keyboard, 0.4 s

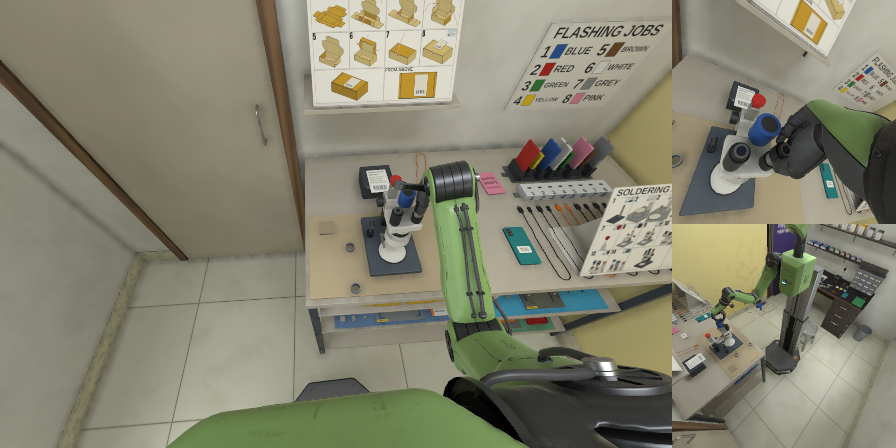R 219 536 437, 1 100 2, 32 -2 95, 22, tips 14 27 124, 24 64 125, 5 65 125, -10 43 56. Base. Camera 822, 0 82 58, 100 0 0

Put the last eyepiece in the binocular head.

> f9 q1 x14
